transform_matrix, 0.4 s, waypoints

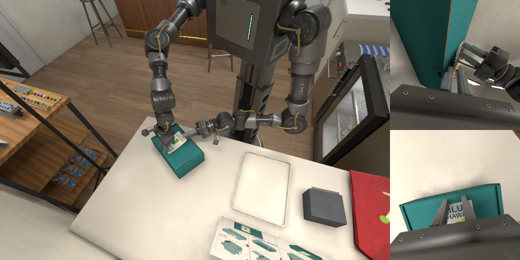R 616 20 95, 26 -1 -97, -6 -100 0, 30. L 494 45 101, 85 -47 -25, 27 -2 96, 12. Base. Camera 754 509 852, -34 -49 -80, -75 65 -8
right matrix: 0.963 -0.064 0.261 0.616 -0.062 -0.998 -0.015 0.020 0.261 -0.002 -0.965 0.095; gripper: 0.030
left matrix: 0.457 0.274 0.846 0.494 0.882 -0.016 -0.471 0.045 -0.115 0.962 -0.249 0.101; gripper: 0.012
base: 0.000 0.000 0.000

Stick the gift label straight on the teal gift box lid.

right matrix: 0.961 -0.071 0.267 0.616 -0.070 -0.997 -0.014 0.020 0.267 -0.005 -0.964 0.092
left matrix: 0.458 0.273 0.846 0.447 0.882 -0.017 -0.472 0.056 -0.114 0.962 -0.248 0.088
